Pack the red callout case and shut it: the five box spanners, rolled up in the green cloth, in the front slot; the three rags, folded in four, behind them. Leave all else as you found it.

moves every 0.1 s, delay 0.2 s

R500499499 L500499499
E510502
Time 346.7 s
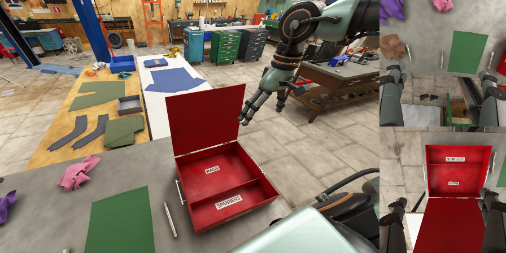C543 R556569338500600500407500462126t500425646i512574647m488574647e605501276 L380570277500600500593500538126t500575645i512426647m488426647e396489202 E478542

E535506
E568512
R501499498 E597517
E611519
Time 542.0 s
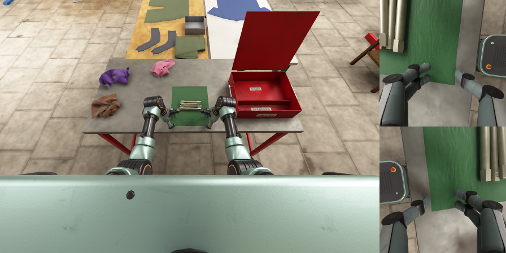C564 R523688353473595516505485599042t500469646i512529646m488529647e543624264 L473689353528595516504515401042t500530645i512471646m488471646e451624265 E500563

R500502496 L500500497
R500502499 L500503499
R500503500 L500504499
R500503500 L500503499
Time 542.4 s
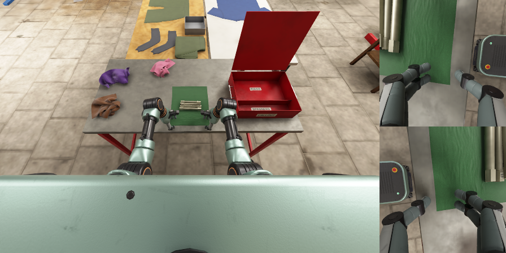C564 R523689351472595516505485599042t500470646i512529646m488529647e544624263 L473689352528595515503515401042t500530645i512471646m488471646e451624264 E500563

R500503499 L500503499
R500504499 L500504499
R500504499
Lt500501501
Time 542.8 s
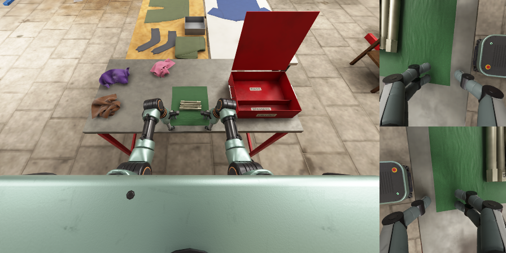C563 R523690352472595516505485599041t500470645i512529646m488529647e544624264 L473690352528595515503515401041t500529645i512471646m488471646e451624265 E500563

hold
Lt500502501
Rm500499500 Lt500501501
R500504500t500504500i500497500m500496499 L500503500t500496500i500503500m500503500
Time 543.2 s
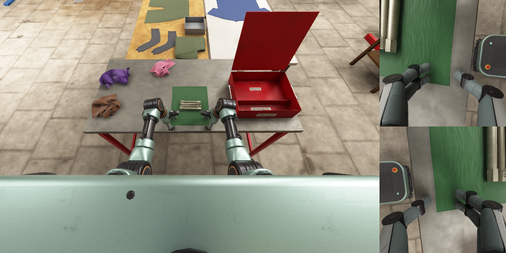C563 R523690352472595515505486599041t500470645i512529646m488529647e544624265 L473690352528595515503515401041t500529645i512471646m488471646e451624265 E500563

R500504501501501500500t500509498i500493499m500492498 L500503501501499500500t500490498i500508499m500508499
R500504502502501500500t500517495i500487497m500487496 L500504502502499500500t500482495i500514497m500514497
R500503502503501500500t500518494i500486496m500486496 L500503502503499500500t500481494i500515496m500515496
R500501501503500500500t500515495i500487496m500487497 L500500501t500486496i500512497m500513497
R500498500503500500500t500507499i500493499m500493499 L500498500503500500500t500509505i500495503m500495503
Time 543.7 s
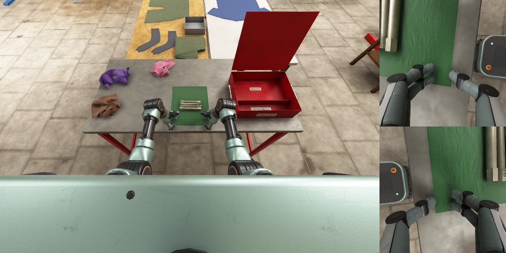C564 R523691352472595517506484599014t500486641i512517644m488516643e544624263 L473691352528595517504516401013t500513641i512483644m488483644e451624264 E500563

R500497500503501500500t500488506i500507504m500508504 L500498500503500500500i500492504m500492504
R500498500503501500500t500488506i500508504m500508504 L500499500502499500500t500510505i500495503m500494503
R500500501502501500500t500490504i500506503m500507503 L500501500502499500500t500506503
R500501501502501500500t500495502i500502501 L500502500502499500500t500502502i500503500m500503500
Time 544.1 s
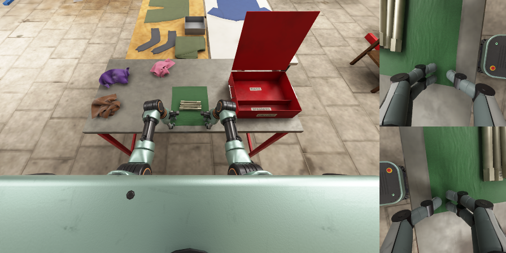C564 R523691353472594521507480598015t500484643i512517645m488517645e544625262 L473691354528594520505520402019t500517644i512480647m488480647e451624263 E500563

R500501501503501500500t500501501i500497500m500498500 L501503500503499500500t500499500i500503499m500503499
R499502501503501500500t500508498i500492498m500492498 L501503501503499500500t500494498i500506498m500506498
Rt500515494i500486495m500486495 Lt500502501i500501500m500501500
Rt500513495m500488496 L499502501501500500500t500504502i500499501
